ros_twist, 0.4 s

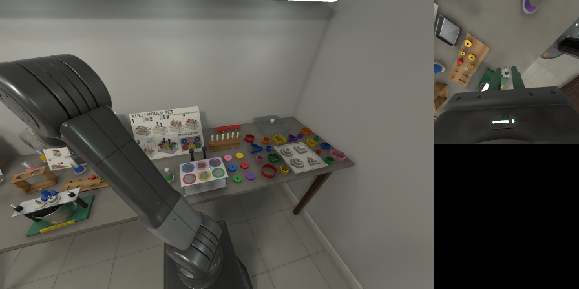R 439 356 197, -1 0 -100, -75 -66 1, 22. Base. Camera -87 -21 685, 74 -20 -65, -27 -96 0

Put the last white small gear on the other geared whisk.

twist: {linear: {x: -0.055, y: 0.289, z: 0.001}, angular: {x: -0.01, y: -0.01, z: 0.03}}
gripper: {position: 0.000}
cmd_vel: {linear: {x: 0.000, y: 0.000}, angular: {z: 0.000}}
